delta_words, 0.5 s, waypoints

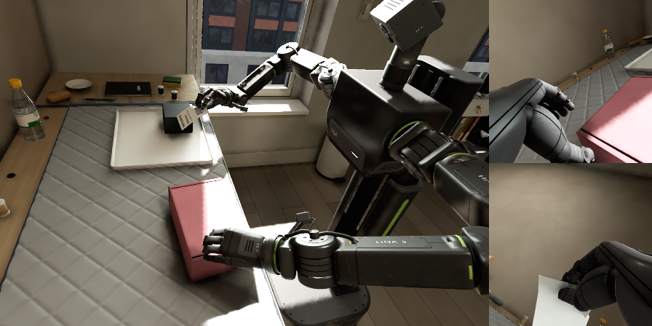R -86 470 912, -56 38 -74, -32 -92 -23, 0, tips 13 35 104, 19 43 105, 3 44 104, -10 42 101, -24 40 92. L 27 490 362, -28 86 44, 94 34 -6, 53, tips 13 -7 105, 17 -73 105, 3 -73 105, -10 -73 102, -23 -75 92. Base. Camera 644, 8 60 79, 99 -13 0

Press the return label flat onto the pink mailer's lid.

R right 33 up 2 near 147 tipnear 4 tipright 3t502509496i498493497m501497499r500500500l500500500 L left 29 down 6 away 20 tipaway 1 ccw 1 tipleft 1 close 1t500500500i500500500m500500500r500500500l500500500 B500500500
